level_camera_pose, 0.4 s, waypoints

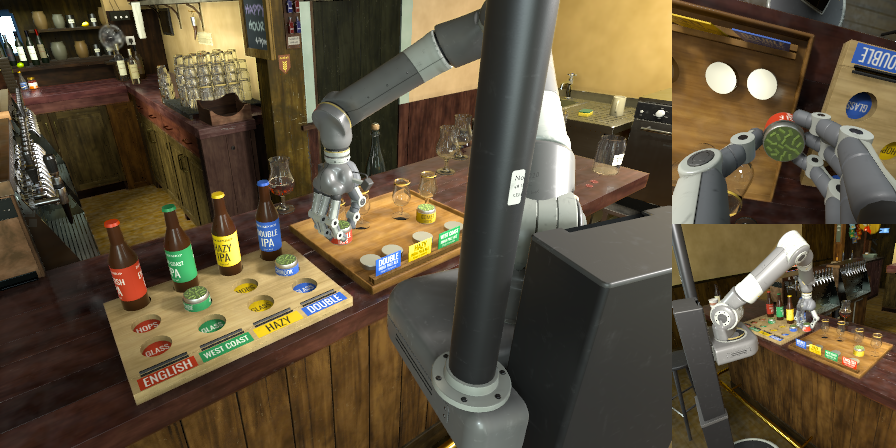R -9 510 975, 1 100 0, -73 0 -68, 50, tips 0 -38 175, 30 20 178, 0 36 178, -30 21 178. Base. Camera 622, -2 46 89, 100 4 0
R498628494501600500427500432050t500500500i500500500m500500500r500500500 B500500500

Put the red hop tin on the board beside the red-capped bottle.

R469623470501600500435500424036t500527492i500486495m500485497r500486495
